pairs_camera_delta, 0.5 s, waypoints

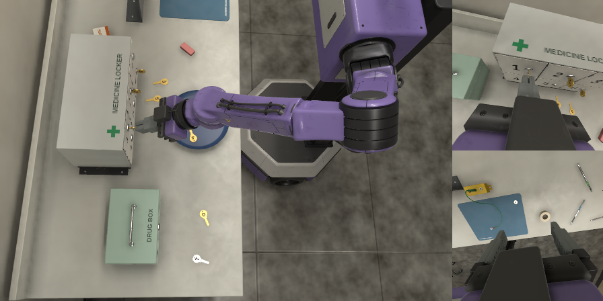R -126 -786 1125, -10 29 95, -3 -96 29, 94. L -203 -57 980, -83 17 53, 0 -96 29, 1. Camera 1090, 10 -29 -95

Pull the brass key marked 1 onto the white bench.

R: position x=+1 y=+0 z=-1 rotation rx=+0.0 ry=-0.1 rz=+0.0 | L: position x=+35 y=+19 z=+39 rotation rx=-5.6 ry=+4.4 rz=-2.8 grip=-1
